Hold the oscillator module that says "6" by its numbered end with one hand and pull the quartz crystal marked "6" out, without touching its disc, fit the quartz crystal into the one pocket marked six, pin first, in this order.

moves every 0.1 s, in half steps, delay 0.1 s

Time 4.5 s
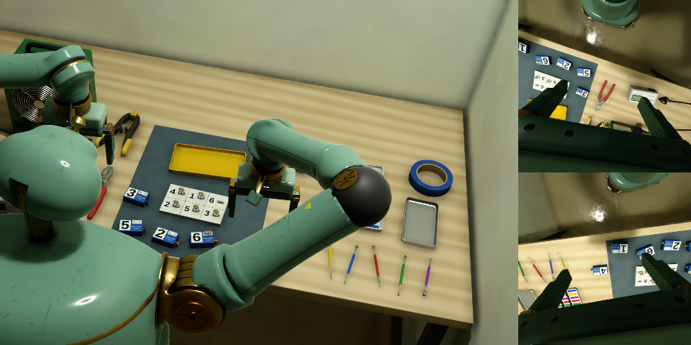C545 R529776489501600501400500508110e558693429 L436754502500600501400500508110e365710496

hold
R500504500 L500504500
R500518500e490504504 L499518502e498506499
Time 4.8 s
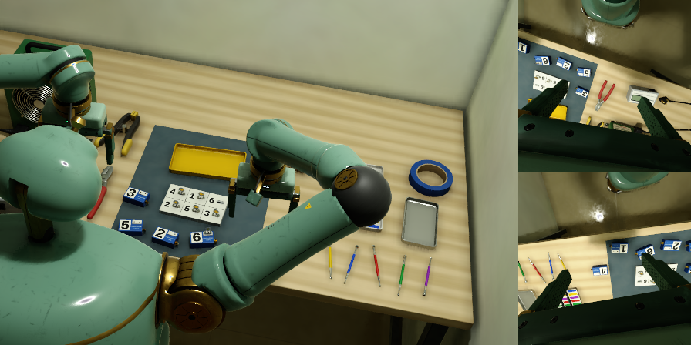C545 R529777489501600501400500508110e558693429 L436754502500600501400500508110e365710496

R499536502e484514507 L499536502e497516503
R499550502498500499500e487528510 L499552502498500499500e496530509
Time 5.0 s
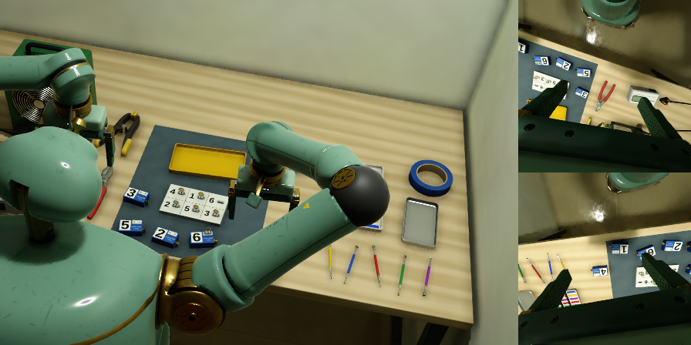C545 R529779489501600500400501508110e558693430 L436756502500600501400500508110e365711496

R499554502e494534510 L501554503e497538512
R500550500e495536507 L500550500e499538514
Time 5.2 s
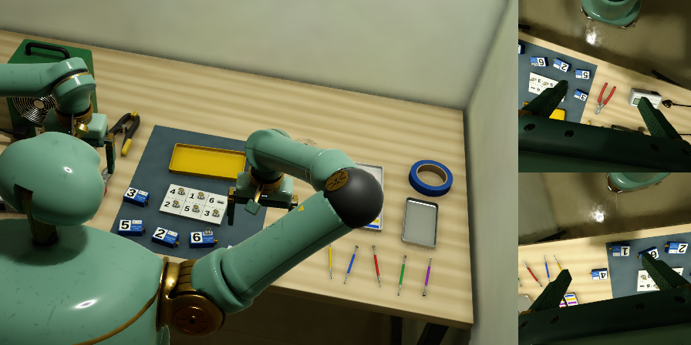C545 R529785489501600500400501508110e556696431 L436762503501600500400501508110e364714497

R501546498e497536503 L499546497e499540514
R499542497e497536501 L499540497e499538514
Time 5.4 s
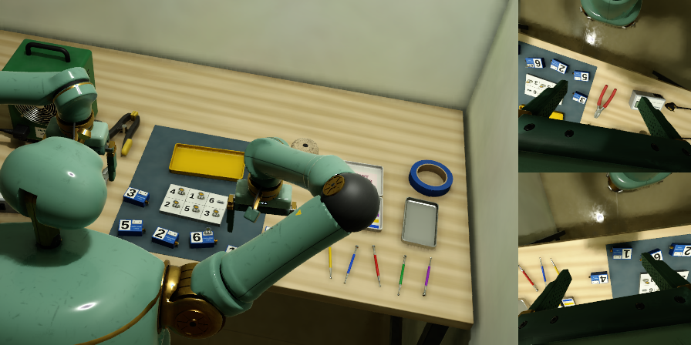C545 R529790490501600500400501508110e556700432 L436768503501600500400501508110e364718498

R498540499e496536500 L499538497e501536513
R499534497e495534496 L499534497e501534513
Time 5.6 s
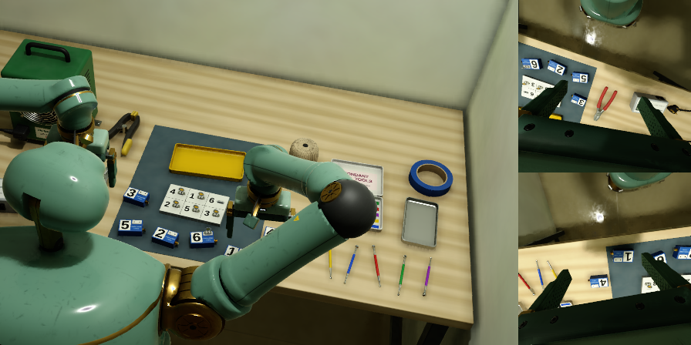C545 R529795489501600500400501508110e556704432 L436772503501600500400501508110e364722500

R501522496502500501500e494528489 L500524496502500501500e501528509
R500508496e494512489 Le501510503
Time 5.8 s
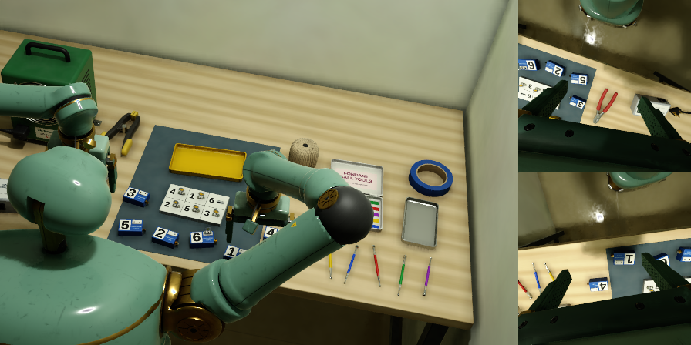C545 R529799489501600500400501508110e555708432 L436776503501600500400501508110e364726501

L500498496
hold
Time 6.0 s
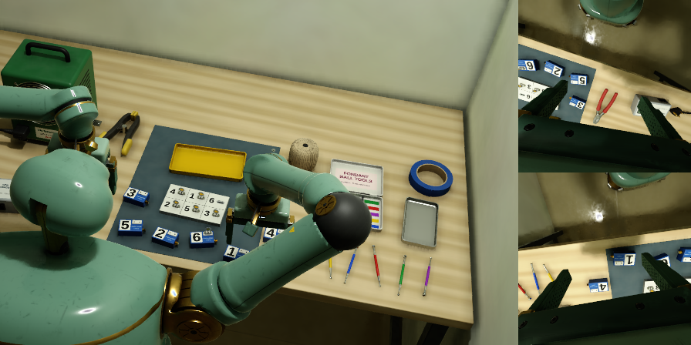C545 R529799489500600501400500508110e554710430 L436776502500600501400500508110e364728501

hold
hold
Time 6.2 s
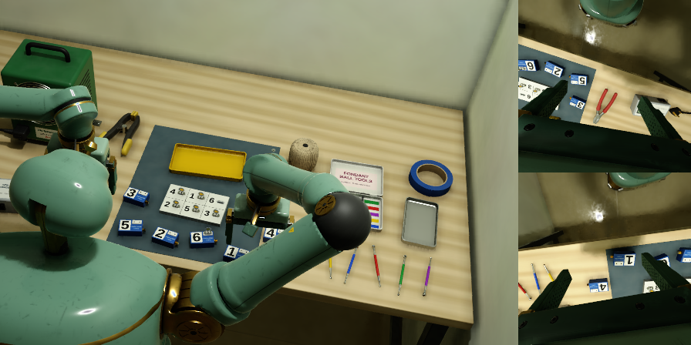C545 R529799489500600501400500508110e554709430 L436776502500600501400500508110e364727501

R493498506500482500460e519522507 L513508501501512492460
R484494513500462500460e528532516 L529516503504528484460
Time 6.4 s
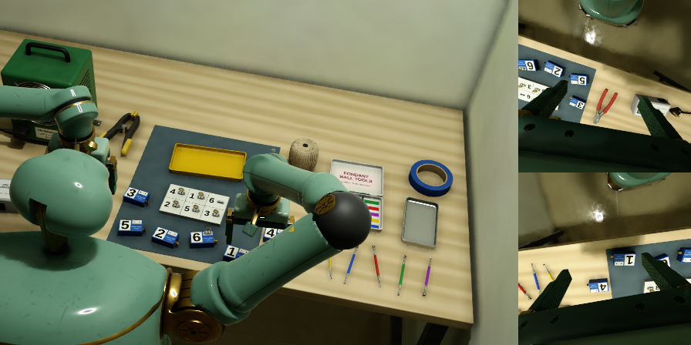C545 R529799489501600500400501507109e554709430 L436776502501600501400501509110e364727501

R472490527500442500461e519528533 L555530507507546477460
R459488537500426500500 L575540511510558470486
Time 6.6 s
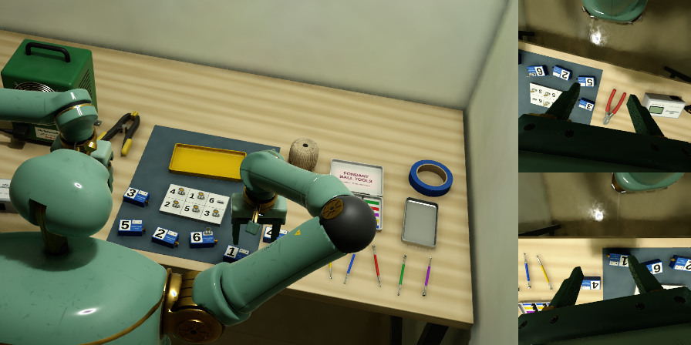C545 R527798491501600501401501490069e557713432 L440778503508600502402507521070e364729502

R450490545500418500500 L585550513516564465500
R449490546499416502500 L590552512520564465500
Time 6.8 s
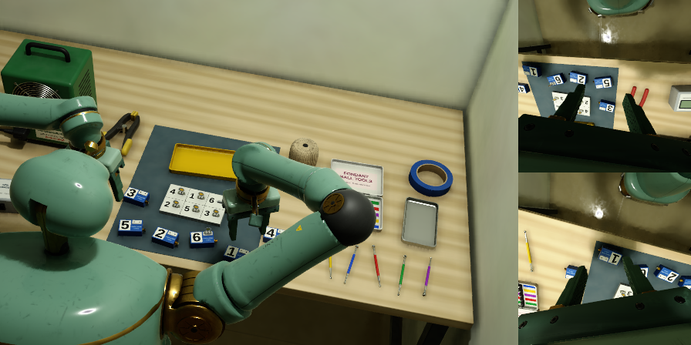C545 R522797495501600500407501462056e558714437 L449783504519598503411516542060e366734505

R446494547499414502500 L592552511524564467500
R446500547501414503500 L592552511527562465500
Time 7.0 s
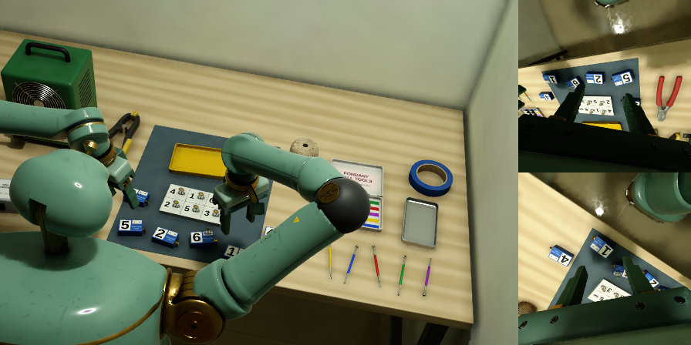C545 R516796500501600500423500436056e557715444 L458789506531595504425522563060e368741508

R446508547502416501500e493534572 L588554512531560465500
R450516545502416501500e496542569 L584556512536556465500
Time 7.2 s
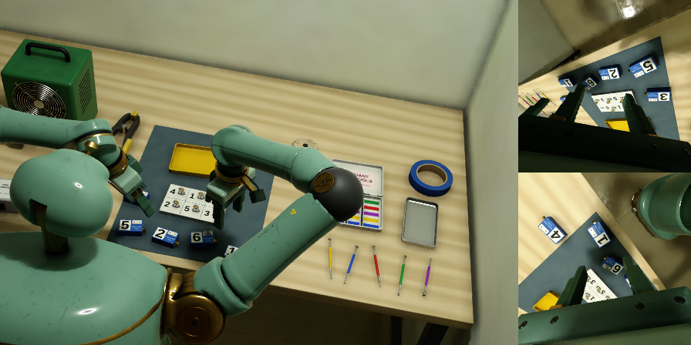C545 R511796505500600500446500416056e555717451 L468794507543590505444522580060e372747510

R458532539499418502500e493544566 L582558511539554468500
R466544532499424502500 L576558509540548471500
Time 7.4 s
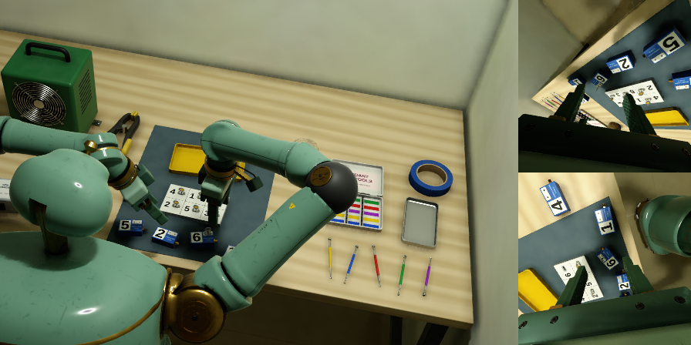C545 R506798510501600500474500403056e554721459 L476800508555584507464517592060e374754512

R477546521501442503500 L560554507531536476500
R486542509501462503500 L543548504521522485500e519528501
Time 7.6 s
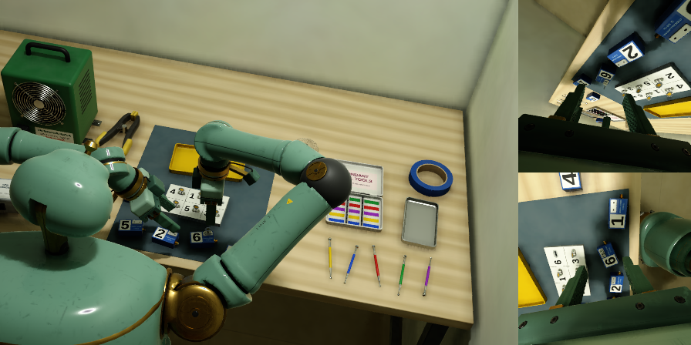C545 R503803513501600499500499400056e553725465 L484806509563577508480506598060e377761512

R495530502502482501500 L527534502512510492500e517502500
R500518500 L514522501e511494500
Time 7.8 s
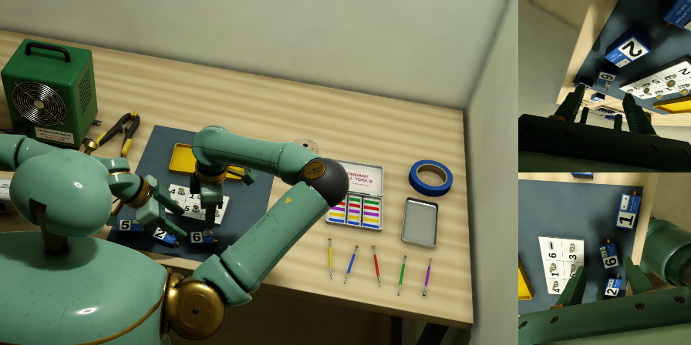C545 R501808514500600499511499401056e553728468 L488811510567574508487501599060e379765512

R500508500 Le504498500
L500502500
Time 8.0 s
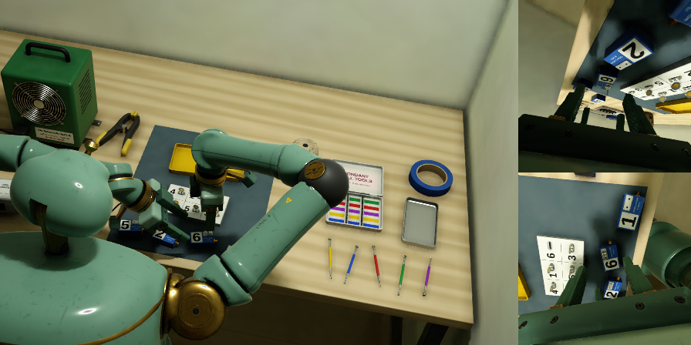C545 R502809514500600499512499401056e553729469 L489813510568573508488500599060e380764512

R499500497 L498500499500500500500
hold
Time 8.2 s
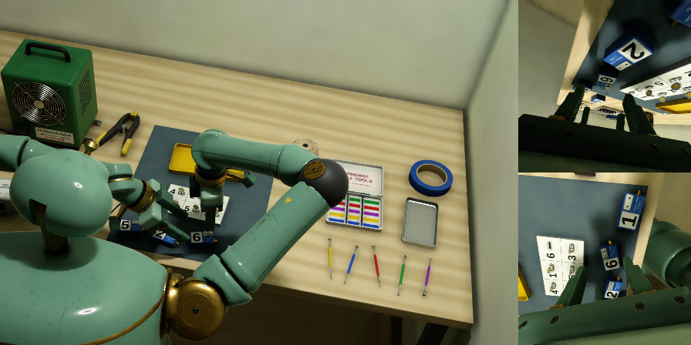C545 R501809514500600500512499401056e553729469 L489813510568573508487500599060e380764512

R501500498 L500502500500500500492
R500506500 L506508500e509498499
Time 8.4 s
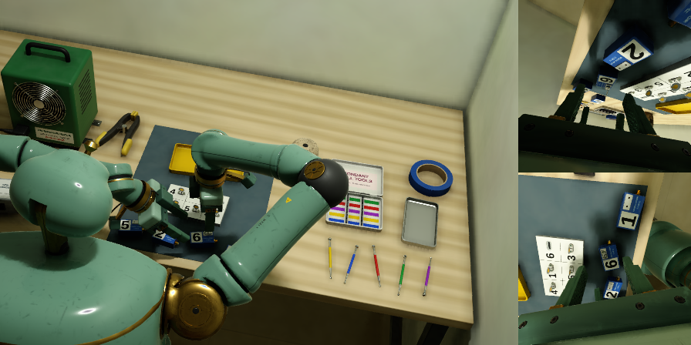C545 R501809514500600500512500401056e553729469 L489813510568573508488500599060e380764512

R500514500 L513516501e515496500
R500524500 L516528502e520496499
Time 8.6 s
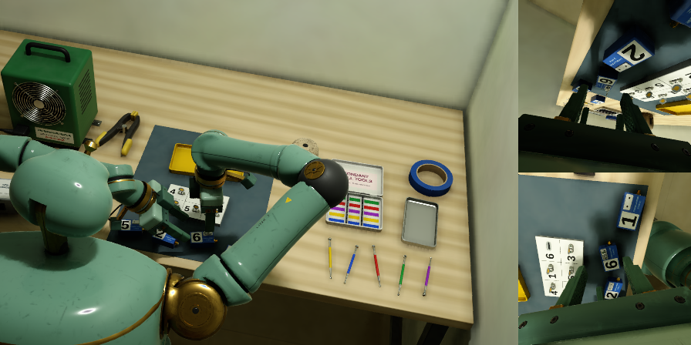C545 R501810514500600500512500401056e553730470 L490814510568573508488500599052e381764512

R501532498 L518538503503500499500e524498499
R500532500502500501500 L516538504e524498499
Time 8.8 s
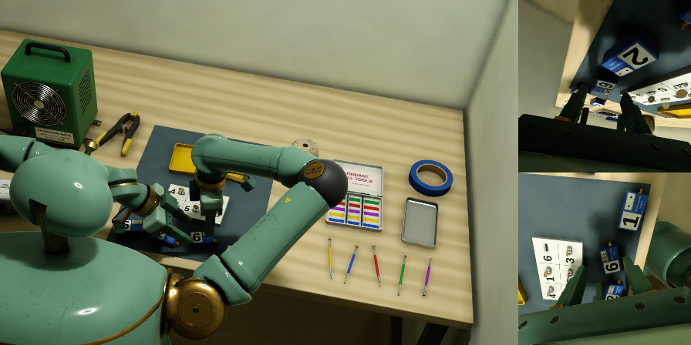C545 R501813514500600499512499401056e553731470 L492818511568573508488500599052e383764512

R501528498 L513534501e522496498
R501518498 L506524500e516494498
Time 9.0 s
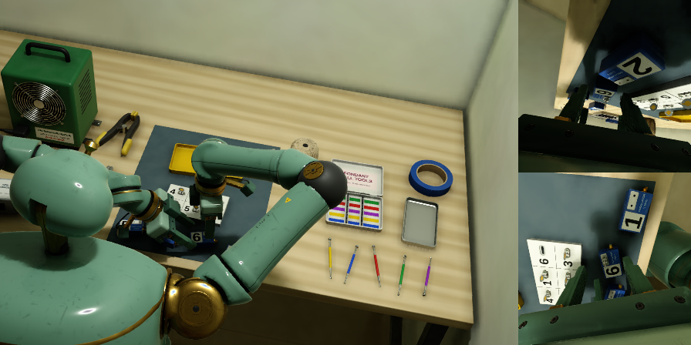C545 R502817514500600500512500401056e553733472 L493822511568573509488499599052e386764512

R499510497 L504514500e510494497
R498504499 L500506500e504496500
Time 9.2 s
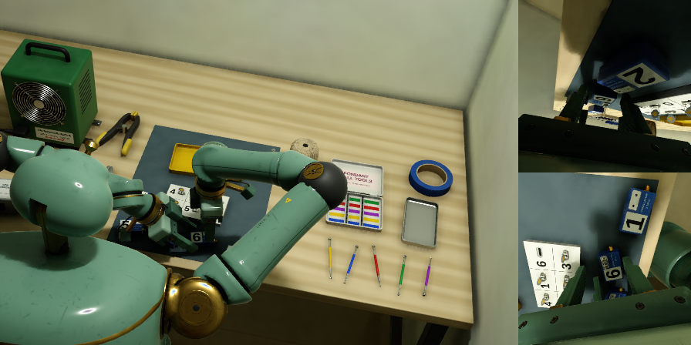C545 R502819514500600500512500401056e553734472 L494824511568573509488499599052e388763512

hold
hold
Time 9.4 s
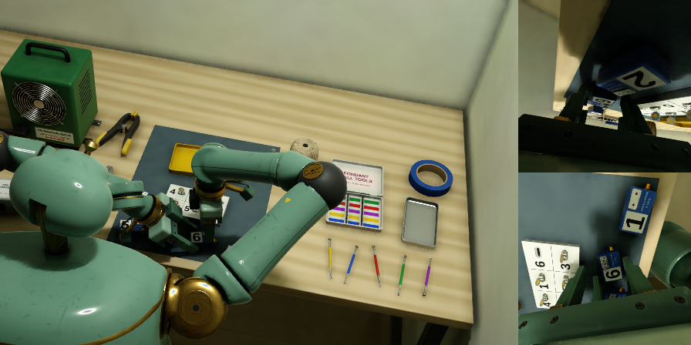C545 R501819514500600500512500401056e553734472 L494825511568573509488499599052e388763512

L500498500500502500470
hold
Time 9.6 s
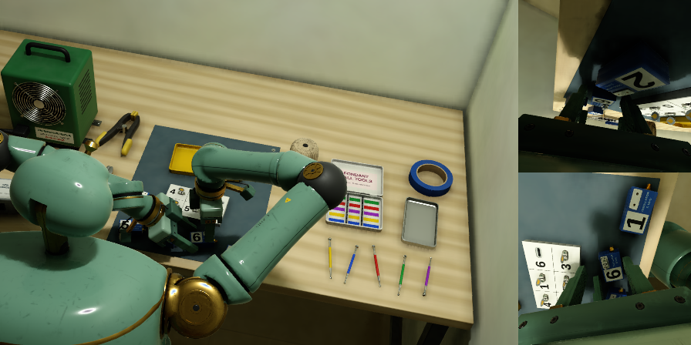C545 R502819514500600500512500401056e553734472 L494825511568573509488499599052e388763512

L501500498500500500500
hold
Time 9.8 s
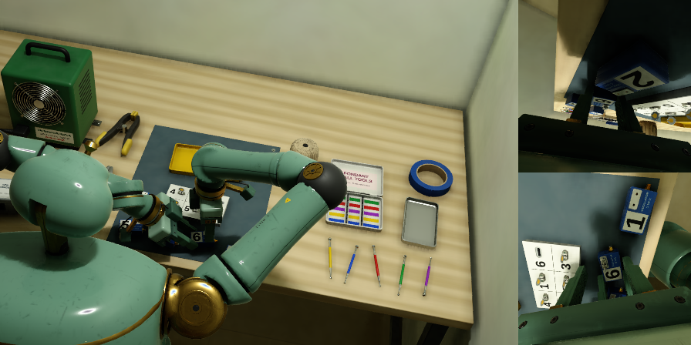C545 R502819514500600500512500401056e553734472 L494825511568573508488499599034e388762512

hold
hold
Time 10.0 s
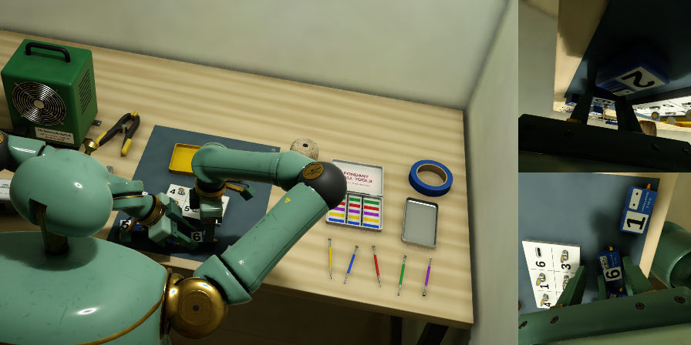C545 R501819514500600500512500401056e553734472 L494825511568573509488499599034e388762512

R501504498500500500480
R500510500
R500512500
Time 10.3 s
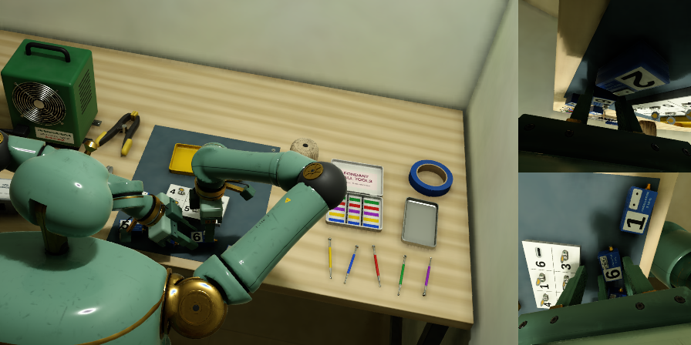C545 R502819514500600500512500401051e553734472 L494825511568573509488499599034e388762512

R500512500
R501508498
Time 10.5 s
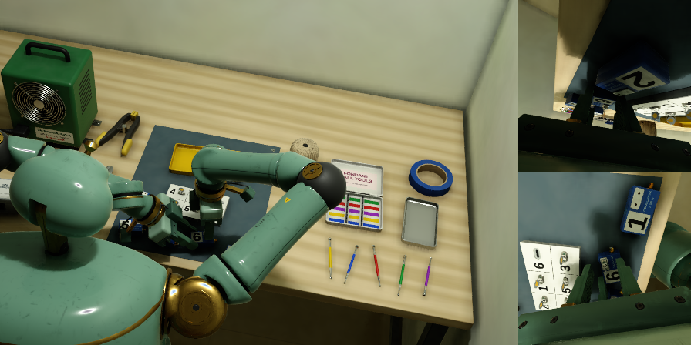C545 R502821514500600500512500401036e553735473 L494825511568573509488499599034e388762512

R499504497
hold
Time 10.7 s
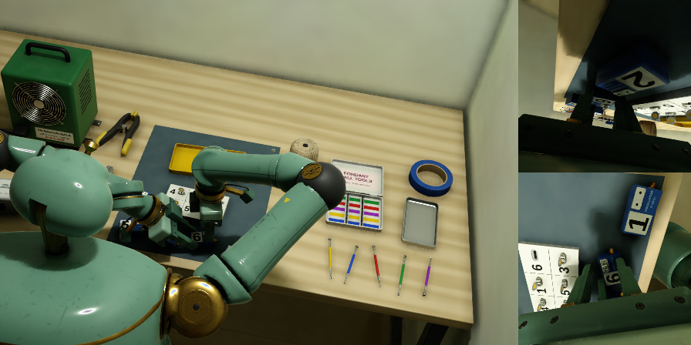C545 R502822514500600500512500401036e553736473 L494825511568573509488499599034e388762512

hold
R500500500500502500470
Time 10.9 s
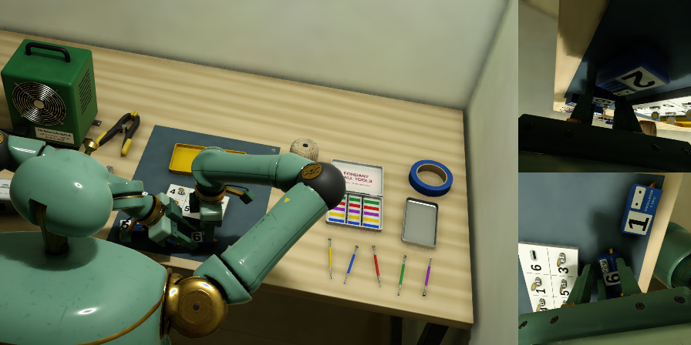C545 R501822514500600500512500401036e553736473 L494825511568573509488499599034e388762512

hold
hold
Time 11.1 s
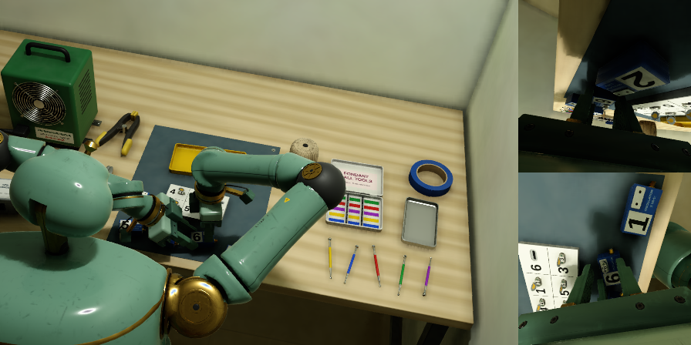C545 R501822514500600500511500401024e553736473 L494825511568573509488499599034e388762512

hold
hold
R500498500500500500497
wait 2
R500496500
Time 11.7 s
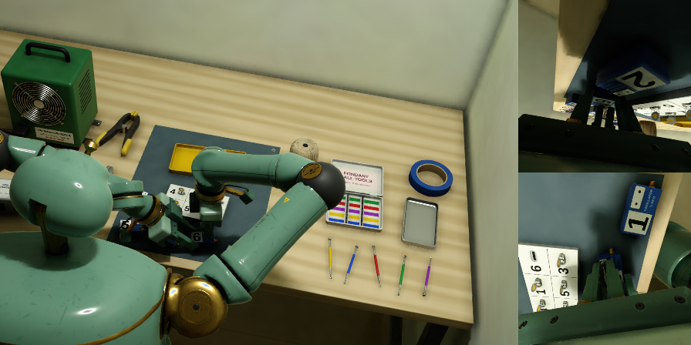C545 R502822514500600500511500401008e553736474 L494825511568573509488499599034e388763512

R500492500
R500488500
R498486499 L499500497
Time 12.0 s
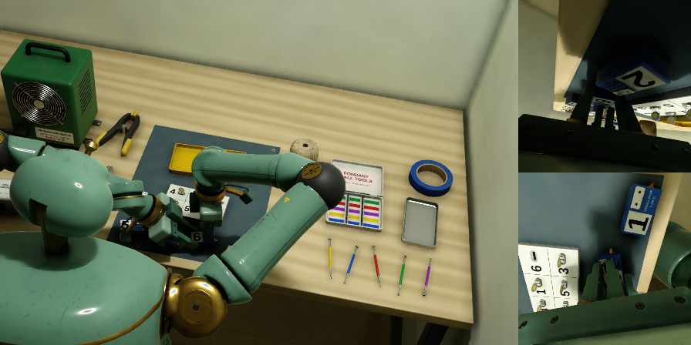C545 R502822514500600500511500401008e553735473 L494825511568572509488499599034e388763512

R498486499
R501486498
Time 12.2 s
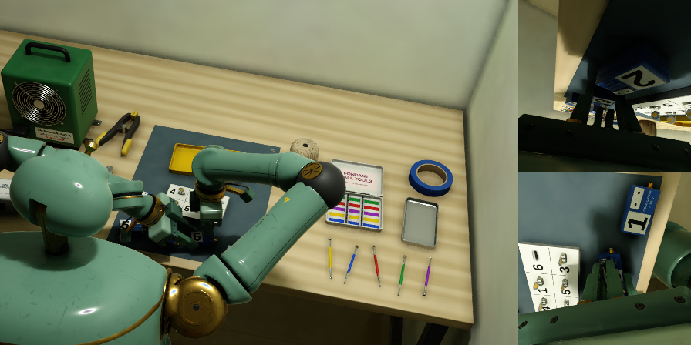C545 R502821514500600500511500401008e553735473 L494825511568573509488499599034e388763512

R501484498
R501482498
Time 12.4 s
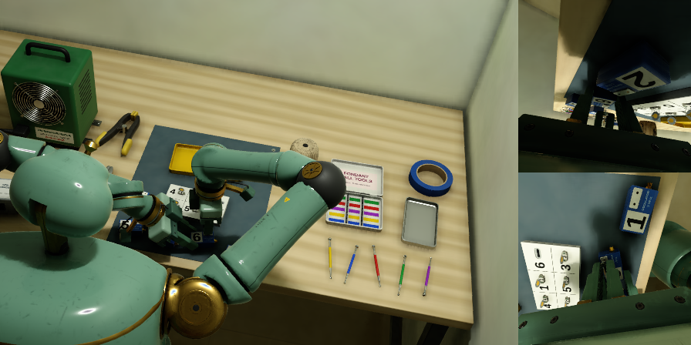C545 R501819514500600500511500401008e553734473 L494825511568573509488499599034e388762512

R501482498
R500482500
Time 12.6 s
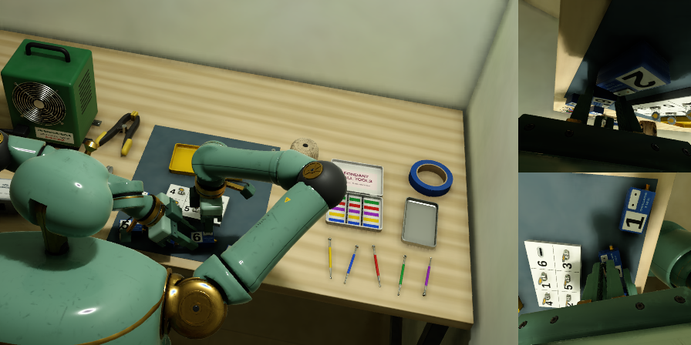C545 R502817514500600500511500401008e553733472 L494825511568573509488499599034e388762512

R500488500
hold
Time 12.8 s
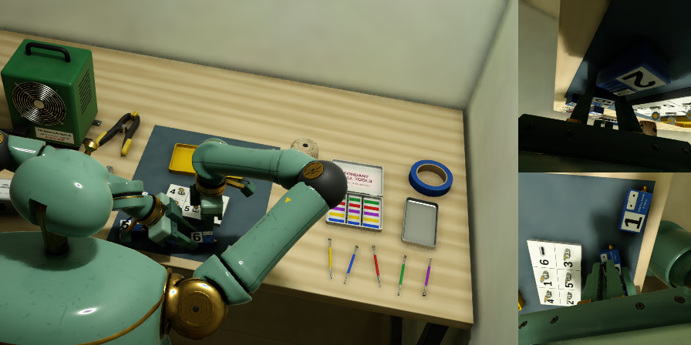C545 R502816514500600500511500401008e553732471 L494825511568573509488499599034e388762512

hold
R500492504500504500500 L500500500500500500518
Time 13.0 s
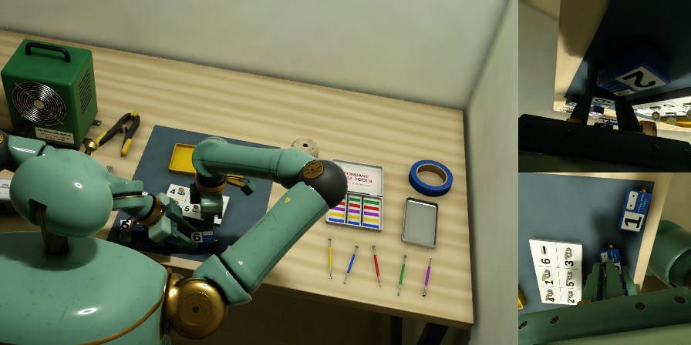C545 R502815514500600500511500401008e553732471 L494825511568573509488499599034e388762512

R503484514500510500500 L498496499
R506480533500516500500 L492484499500496500500
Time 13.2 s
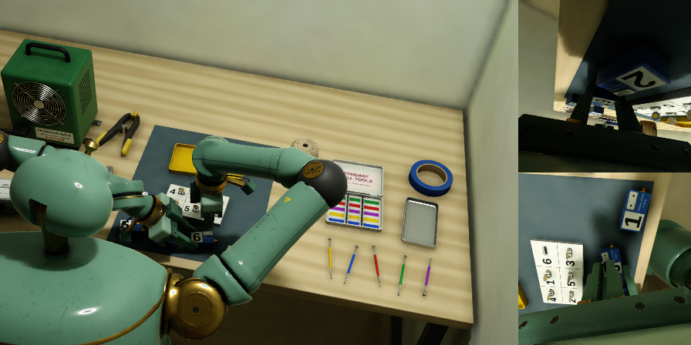C545 R502814515500600500509500400008e553732471 L494825511568573509488499599048e388762512

R512482550500522500500e491510516 L485466500500492500500
R514486562500526500500e493522523 L466440504499486502500
